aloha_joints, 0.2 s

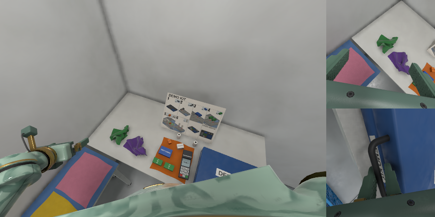R joints -14 27 -82 45 -38 -63 94, 17 -366 58, 49 -34 -80, 66 -46 59, 15. L joints -18 41 -6 140 40 -87 60, 353 298 468, 67 1 -74, -1 -100 -2, 110. Torso joints 708. Base. Head -12 52. Camera 84 -15 940, 61 -12 -78, -20 -98 0
[-0.314, 0.721, -0.099, 2.442, 0.695, -1.525, 1.049, 1.00, -0.236, 0.467, -1.427, 0.784, -0.663, -1.092, 1.637, 0.14, 0.708, 0.000, 0.000, 0.000, -0.201, 0.900]

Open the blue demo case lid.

[-0.313, 0.721, -0.100, 2.442, 0.695, -1.525, 1.049, 1.00, -0.235, 0.466, -1.427, 0.782, -0.661, -1.091, 1.635, 0.11, 0.708, 0.000, 0.000, -0.001, -0.201, 0.900]
